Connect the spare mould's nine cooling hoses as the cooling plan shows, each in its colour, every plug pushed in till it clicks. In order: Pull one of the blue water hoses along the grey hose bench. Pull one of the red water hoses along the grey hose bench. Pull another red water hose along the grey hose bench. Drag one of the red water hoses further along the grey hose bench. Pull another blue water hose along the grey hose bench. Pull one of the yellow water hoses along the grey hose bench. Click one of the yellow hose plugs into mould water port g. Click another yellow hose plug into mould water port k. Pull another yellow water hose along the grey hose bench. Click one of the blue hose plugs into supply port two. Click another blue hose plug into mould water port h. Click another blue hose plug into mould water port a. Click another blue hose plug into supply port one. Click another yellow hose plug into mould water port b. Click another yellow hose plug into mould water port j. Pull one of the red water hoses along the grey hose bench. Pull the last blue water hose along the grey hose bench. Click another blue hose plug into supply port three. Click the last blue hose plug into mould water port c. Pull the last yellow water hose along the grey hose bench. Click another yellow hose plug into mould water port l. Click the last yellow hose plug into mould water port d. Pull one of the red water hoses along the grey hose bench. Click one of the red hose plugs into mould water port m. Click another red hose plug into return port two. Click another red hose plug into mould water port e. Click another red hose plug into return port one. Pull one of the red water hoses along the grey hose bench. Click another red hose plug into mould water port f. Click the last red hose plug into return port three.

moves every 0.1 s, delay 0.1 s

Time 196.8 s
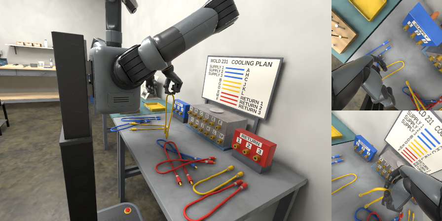C517 R509539474493600495583509556000t518534608i524553609m506545563r486543556e537459391 L484553531533549420519413454030t517485608i527422609m506456575r487460567e387485541

R492470496500500501500e493491488
R494476497e495494490
R496482497499500501500e496496493
R497487498
R498491499
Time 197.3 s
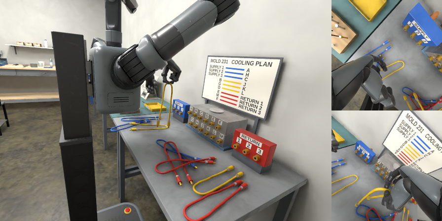C517 R506527472492600494583510556000t518534608i524553609m506545563r486543556e534456386 L484553531533550420519413454030t517485608i527422609m506456575r487460567e387485541

R499495500
hold
hold
hold
hold
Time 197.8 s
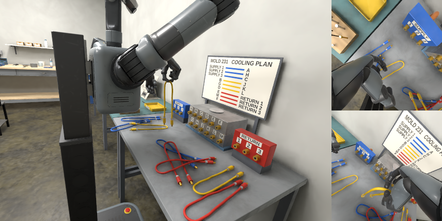C517 R505526472492599494583510556000t518535608i524553609m506545563r486543556e534456386 L484553531533550420519413454030t517485608i527422609m506456575r487460567e387485541

hold
hold
hold
hold
hold
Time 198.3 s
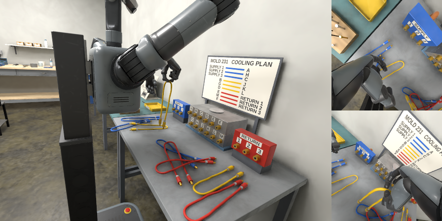C517 R505526472492599494583510556000t518534608i524553609m506545563r486543556e534456386 L484553531533550420519413454030t517485608i527422609m506456575r487460567e387485541

hold
hold
hold
hold
hold
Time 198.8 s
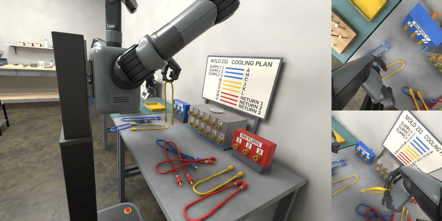C517 R505526472492599494583510556000t518535608i524553609m506545563r486543556e534456386 L484553531533550420519413454030t517485608i527422609m506456575r487460567e387485541

hold
hold
hold
hold
hold
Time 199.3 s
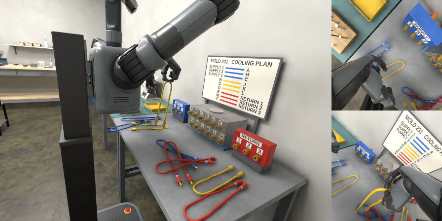C517 R505526472492599494583510556000t518534608i524553609m506545563r486543556e534456386 L484553531533550420519413454030t517485608i527422609m506456575r487460567e387485541

hold
hold
hold
hold
hold
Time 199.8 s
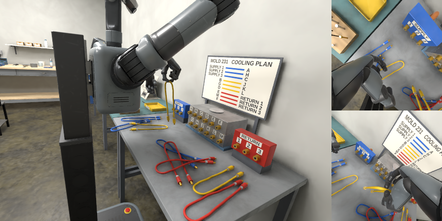C517 R505526472492599494583510556000t518535608i524553609m506545563r486543556e534456386 L484553531533550420519413454030t517485608i527422609m506456575r487460567e387485541

hold
hold
hold
hold
hold
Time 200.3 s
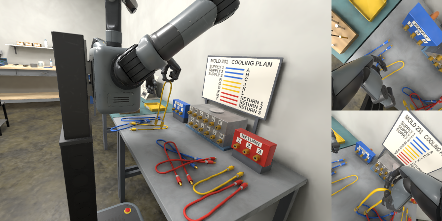C517 R505526472492599494583510556000t518534608i524553609m506545563r486543556e534456386 L484553531533550420519413454030t517485608i527422609m506456575r487460567e387485541

hold
hold
hold
hold
hold
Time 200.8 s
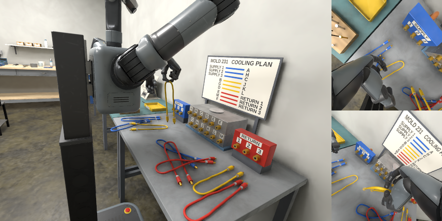C517 R505526472492599494583510556000t518534608i524553609m506545563r486543556e534456386 L484553531533550420519413454030t517485608i527422609m506456575r487460567e387485541

hold
hold
hold
hold
hold
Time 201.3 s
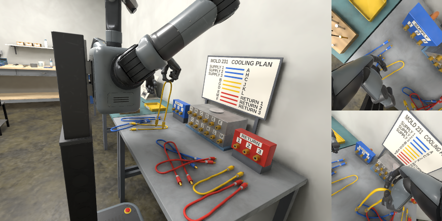C517 R505526472492599494583510556000t518534608i524553609m506545563r486543556e534456386 L484553531533550420519413454030t517485608i527422609m506456575r487460567e387485541

hold
R500499499500501500500
R501500499500503500500
R501500498500504500500
R502500498500505499500
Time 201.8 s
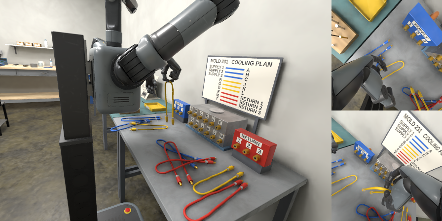C517 R506526472491599495584510553000t518534608i524553609m506545563r486543556e534455386 L484553531533550420519413454030t517485608i527422609m506456575r487460567e387485541

R503501498500507499500
R503501497500509499500
R504501496500511499500
R505501496500513499500
R506501495500515498500
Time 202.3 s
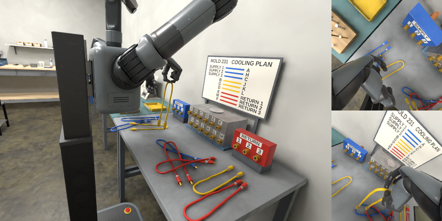C517 R508527470492600496593509536000t518535608i524553609m506545563r486543556e532454388 L484553531533550420519413454030t517485608i527422609m506456575r487460567e387485541

R507502495500516498500
R507502494500517498500e495494508
R507502494500518498500e494493509
R506502494500518498500
R507502494500518498500
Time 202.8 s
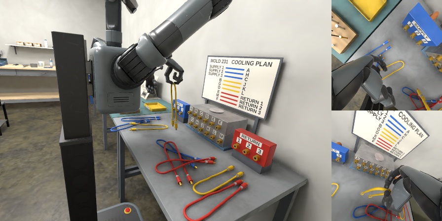C517 R512528467495600499600505503000t517535608i524553609m506545563r486543556e530451393 L484553531533550420519413454030t517485608i527422609m506456575r487460567e387485541

R507502494500518498500
R507502494499518498500
R508502495499518498500
R507503495499518498500
R507502494499518498500
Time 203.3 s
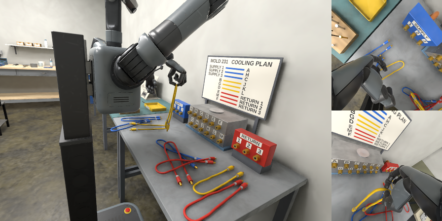C517 R516529465498600500595501469000t517535608i524553609m506545563r486543556e529451398 L484553531533550420519413454030t517485608i527422609m506456575r487460567e387485541

R507502494499518499500e498499507
R507502494499518499500
R507502494499518498500
R507502494499518498500
R507502495499518499500
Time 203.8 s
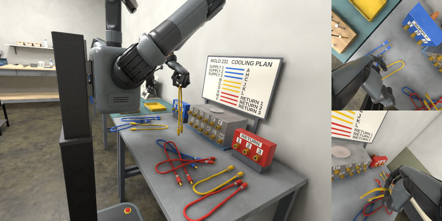C517 R521531462501600499578498438000t517535608i524553609m506545563r486543556e529452402 L484553531533550420519413454030t517485608i527422609m506456575r487460567e387485541

R507502495499518499500
R507503495499518499500e500501505
R507502494498518499500e494495506
R507501494498518499500e493494506
R507502495499518499500e498499504
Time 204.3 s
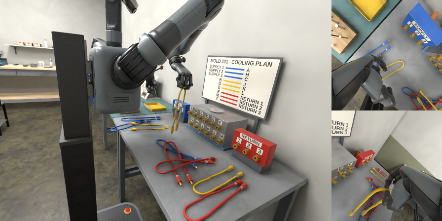C517 R525532459502600495552495415000t517535608i524553609m506545563r486543556e528451405 L484553531533550420519413454030t517485608i527422609m506456575r487460567e387485541

R508502495499518499500
R508503494498518500500
R508503494498517500500
R508502494498517499500
R507502495498518499500
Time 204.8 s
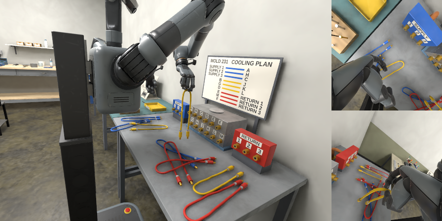C517 R529534456501600492520492402000t517535608i524553609m506545563r486543556e530454406 L484553531533550420519413454030t517485608i527422609m506456575r487460567e387485541

R506502495499518500500
R507502494499518500500
R508502494498518500500e504504498
R508502494498518500500e504504498
R508502495499518500500e505505496
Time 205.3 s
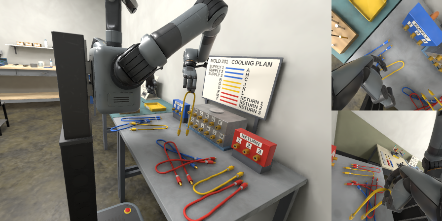C517 R533535453498599489485489402000t517535608i524553609m506545563r486543556e533457405 L484553531533550420519413454030t517485608i527422609m506456575r487460567e387485541

R508502494499518501500e506506495
R508502494498518501500
R508502494498518500500
R507503494499518501500
R507502494499518501500e508510489
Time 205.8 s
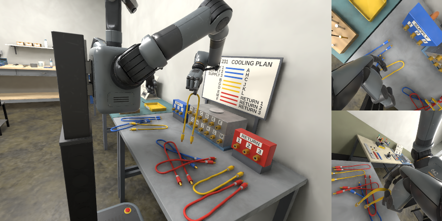C517 R538536450492599488452486413000t517535608i524553609m506545563r486543556e536460402 L484553531533550420519413454030t517485608i527422609m506456575r487460567e387485541

R508502494499517501500
R508503494499517501500
R507504493499518501500
R505504493499518501500
R503506492499518501500
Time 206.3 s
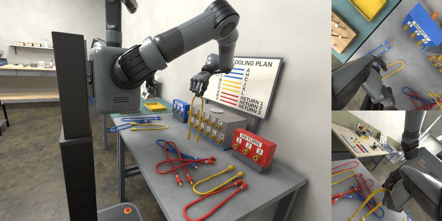C517 R541538447487598489426483435000t516535608i524553609m506545563r486543556e540465395 L484553531533550420519413454030t517485608i527422609m506456575r487460567e387485541

R499511491499518501500
R491519488499516501500
R482527485500513500500e506513474
R474531485500508499500e506516474
R470532485e505515481
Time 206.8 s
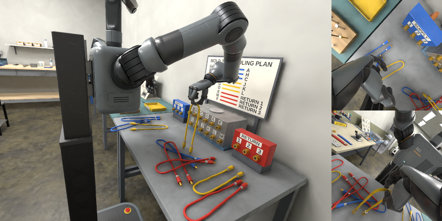C517 R535550440484598492412482457000t516535607i524553609m506545563r486543556e543470384 L484553531533550420519413454030t517485608i527422609m506456575r487460567e387485541

R467533486501500499500e505516482
R466532486502500498500e503513484
R466530485501500498500e502510488
R466530485501500498500e502509492 Le499504500
R467532485502500498500e502510495
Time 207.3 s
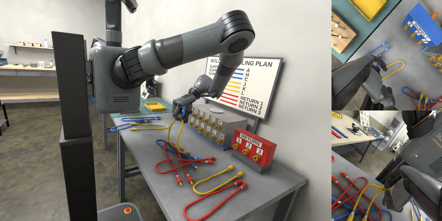C517 R517568431488599493411486457000t516535607i524553609m506545563r486543556e545477377 L484553531533550420519413454030t517485608i527422609m506456575r487460567e387486541

R468533486502500498500e505519493
R470535487501500497500e507522497
R473538488502500497500
R476540489502500497500
R478540490501500496500e508524510
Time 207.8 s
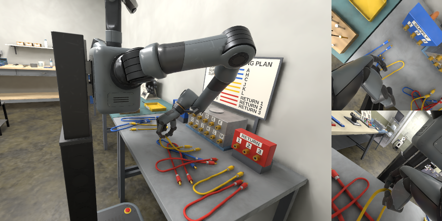C517 R501588424493600497410492456000t516535607i524553609m506545563r486543556e549488378 L484553531533550420519413454030t517485608i527422609m506456575r487460567e387486541

R480538491502500496500e507527506
R483534492502500497500e505525507
R485530493501500498500
R487525494501500498500
R488517495501500498500
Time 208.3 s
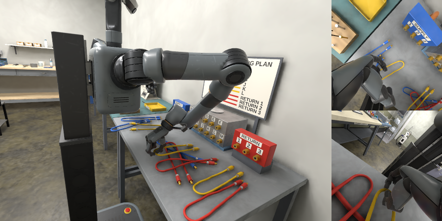C517 R492607419499600499410498456000t516535607i524553609m506545563r486543556e552501384 L484553531533550420519413454030t517485608i527422609m506456575r487460567e387486541

R488511495
R490506496
R494503497e500507497
R497501498
R499500499
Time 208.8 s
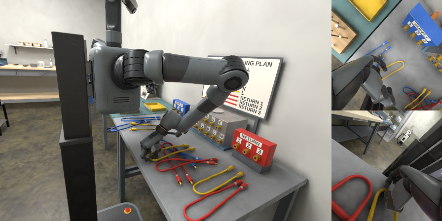C517 R488610417500600499410499457000t516535607i524553609m506545563r486543556e552504385 L484553531533550420519413454030t517485608i527422609m506456575r487460567e387486541

hold
hold
Rt504518492i499484490m500500501r500499501
Rt502502505i500501505m500499505r500498504
Rt501479514i502522512m500500506r500499507
Rt501471513i503532512m500498508r500498509
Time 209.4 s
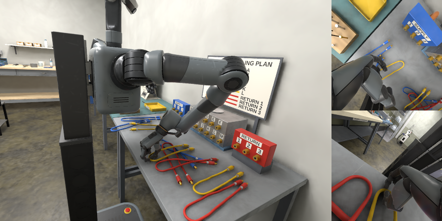C517 R488610417499600499410499457000t517534613i525556615m506544568r487541560e552504385 L484553531533550420519413454030t517485608i527422609m506456575r487460567e387486541

Rt500466509i503535508m500500507
R503506500501500499500t500464504i503533503r500499504
Rt499466501i502527500
Rt499468499i502518498m500500501
Rt499472498i500496501
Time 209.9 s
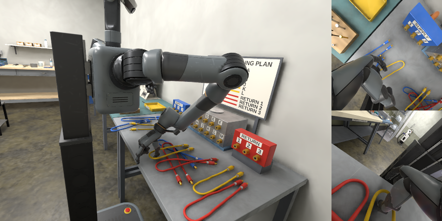C517 R487608417502600500410502457054t518502622i529602622m506544574r487540567e552502385 L483553531533550420518413454030t517485608i527422609m506456575r487460567e387486541

R506508502t499481497i499488502
R504503501t499494499i499487502
R504499501t499501500i499488501
R504497501t500515504i499483502m500500499r500500499
R504497502t500518505m500500498r500500498
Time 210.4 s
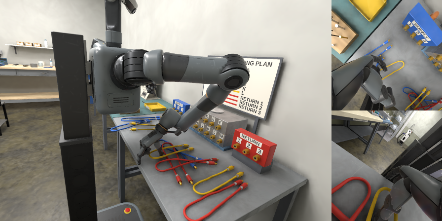C517 R488608417500600500410500457064t517488621i528593623m506544575r487540567e552503384 L484553531533550420519413454030t517485608i527422609m506456575r487460567e387486541

R503494502t500517504i499487501m500500497r500500497
R504489502t500513502m500500497
R502480501t500509501i499493500r500500498
R501467501t500507500i500496499m500500498r500501498
R499464500t500497498i501509499m500500504r500500503
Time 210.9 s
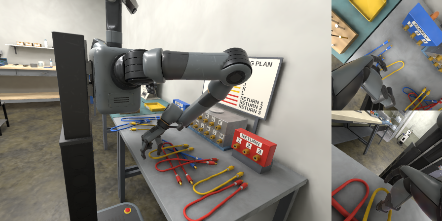C517 R490598418500600500410500456037t517508625i526579624m506544571r487541563e551496380 L484553531533550420519413454030t517485608i527422609m506456575r487460567e386486541

R499472500t500499499i500503499m500500504r500500503
R500484500t501511499i500492499m500500501r500500501
Rt500498499i500504500m500500501r500500501
R500499500
hold
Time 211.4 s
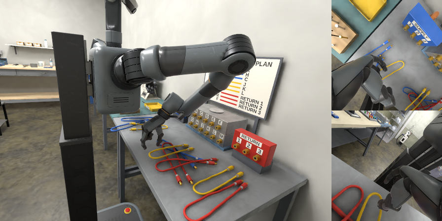C517 R490590418500600500410500456040t517508623i527585624m506544574r487540566e549491376 L484553531533550420519413454030t517485608i527422609m506456575r487460567e387486541

Rt500496499r500500501
Rt500498499i500502500m500500501
Rt500495500i501506501m500501511
Rt500490501i501512501m500514533
Rt500487500i501512500m500544546
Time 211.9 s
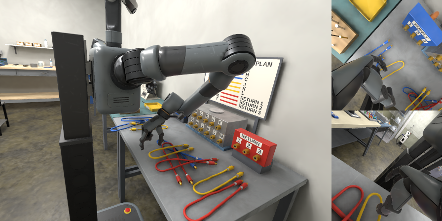C517 R489590418500600500410500456054t517500623i528595625m506545589r487540567e549491376 L484553531533550420519413454030t517485608i527422609m506456575r487460567e387486541

Rt500488499i501510499m500558537
Rt500492499i501506499m500544516
Rm500524501
Rm500511499
hold
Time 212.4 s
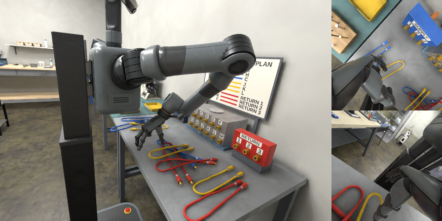C517 R489590418500600500410500456096t517487622i529606623m506604624r487540567e549491376 L484553531533550420519413454030t517485608i527422609m506456575r487460567e387486541

Rm500503500 Lt500500501i500499502m500500501
Lt500504507i500493509m500499511
Lt500513514i501483515m500486534
Lt500523513i502478512m500456546
Lt500523506m500442536
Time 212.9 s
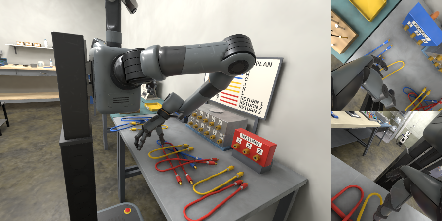C517 R489590418500600500410500456096t517487622i529606624m506607624r487540567e549491376 L484553531533550420519413454058t517498621i528403624m506443609r487460567e387486541

Lm500452515
Lt500506499i500496499
Lt500502500m500490500
Lt500501500m500496500
hold
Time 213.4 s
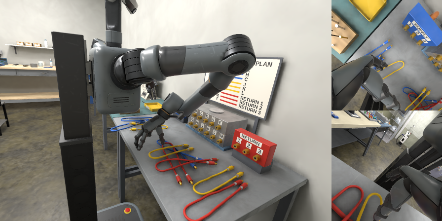C517 R489590418500600500410500456096t517487622i529606624m506607624r487540567e549491376 L484553531533550420519413454096t517513622i529395624m506393625r487460567e387486541

hold
hold
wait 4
R503496499t500509502i500497501m500496500 L503503494502500501500t500494502i500503501m500503500
R507491499t500515502i499492501m500491500 L507506486505499502500t500488502i499509501m500509500
R514486499500499501500t500516501i499489501m500488500 L514511473509499503500t500485502i499511501m500512500
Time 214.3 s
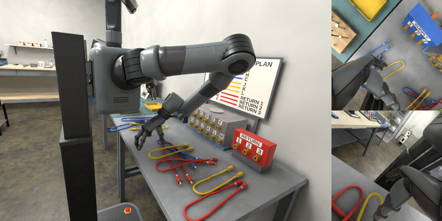C517 R490589418500600500410500456096t517492623i529604624m506605624r487540567e548489374 L485554529532552421520414452096t517510623i529397624m506395625r487460567e388486543

R522484500499497501500t500512500i499488500m500488500 L520515462513499504500t500489500i499511500m500512500
R533487504499494500500t500510500i499489500m500488500 L523516457515498504500t500491499i499509499m500512500
R540491508499491500500t500507500i499489500m500488500 L524516455515498504500t500491499i499510499m500512500
R544494508500488499500t500508500i499488500m500488500e501492508 L525514454514498505500t500493500i499510500m500512500e573493516
R545496507502485498500t500512499i500498500m500498500r500500499 L524513455513498505500t500493500i499505500m500505500e582491507
